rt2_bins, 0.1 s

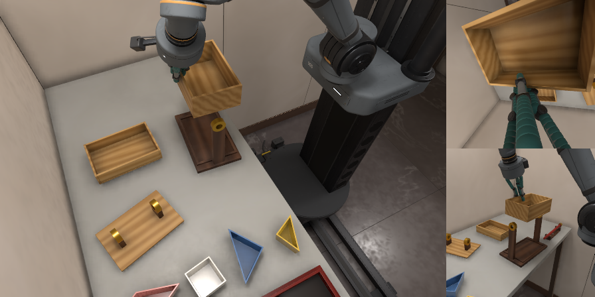R 567 -69 281, -4 -45 -89, -44 81 -39, 12. Base. Camera 753 561 838, -27 -53 -81, -90 45 1

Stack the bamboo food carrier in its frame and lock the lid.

0 128 128 127 128 128 128 254 128 128 128
